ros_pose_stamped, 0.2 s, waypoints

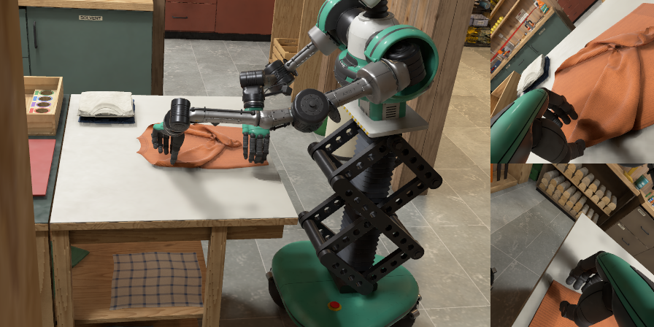R 395 114 28, 0 -2 -100, 3 100 -2, 26, tips 15 26 124, 21 67 125, 4 67 125, -13 68 122, -28 71 109. L 646 103 31, 5 -12 -99, -4 99 -12, 33, tips 15 -23 124, 21 -71 125, 4 -71 125, -13 -72 121, -28 -73 109. Base. Camera 867 1721 855, -23 -86 -46, -97 22 9
right_pose: {position: {x: 0.3950, y: 0.1143, z: 0.0277}, orientation: {x: -0.016, y: -1.000, z: 0.012, w: 0.002}}
right_gripper: {position: 0.0263}
right_thumb: {thumb_x: 0.0152, thumb_y: 0.0262, thumb_z: 0.1241}
right_index: {index_x: 0.0212, index_y: 0.0674, index_z: 0.1251}
right_middle: {middle_x: 0.0041, middle_y: 0.0675, middle_z: 0.1248}
right_ring: {ring_x: -0.0126, ring_y: 0.0682, ring_z: 0.1216}
right_little: {little_x: -0.0279, little_y: 0.0705, little_z: 0.1094}
left_pose: {position: {x: 0.6460, y: 0.1033, z: 0.0309}, orientation: {x: -0.023, y: 0.998, z: -0.061, w: 0.025}}
left_gripper: {position: 0.0325}
left_thumb: {thumb_x: 0.0149, thumb_y: -0.0234, thumb_z: 0.1239}
left_index: {index_x: 0.0211, index_y: -0.0706, index_z: 0.1253}
left_middle: {middle_x: 0.0040, middle_y: -0.0711, middle_z: 0.1249}
left_ring: {ring_x: -0.0127, ring_y: -0.0715, ring_z: 0.1215}
left_little: {little_x: -0.0280, little_y: -0.0733, little_z: 0.1089}
base: {forward: 0.0000, left: 0.0000, turn_left: 0.000}

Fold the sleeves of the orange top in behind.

right_pose: {position: {x: 0.3954, y: 0.1134, z: 0.0213}, orientation: {x: -0.016, y: -1.000, z: 0.012, w: 0.001}}
right_gripper: {position: 0.0262}
right_thumb: {thumb_x: 0.0154, thumb_y: 0.0261, thumb_z: 0.1241}
right_index: {index_x: 0.0212, index_y: 0.0675, index_z: 0.1250}
right_middle: {middle_x: 0.0041, middle_y: 0.0666, middle_z: 0.1251}
right_ring: {ring_x: -0.0126, ring_y: 0.0681, ring_z: 0.1217}
right_little: {little_x: -0.0278, little_y: 0.0704, little_z: 0.1094}
left_pose: {position: {x: 0.6453, y: 0.1028, z: 0.0230}, orientation: {x: -0.023, y: 0.998, z: -0.061, w: 0.026}}
left_gripper: {position: 0.0316}
left_thumb: {thumb_x: 0.0150, thumb_y: -0.0231, thumb_z: 0.1240}
left_index: {index_x: 0.0211, index_y: -0.0708, index_z: 0.1253}
left_middle: {middle_x: 0.0040, middle_y: -0.0699, middle_z: 0.1249}
left_ring: {ring_x: -0.0127, ring_y: -0.0714, ring_z: 0.1215}
left_little: {little_x: -0.0279, little_y: -0.0731, little_z: 0.1089}
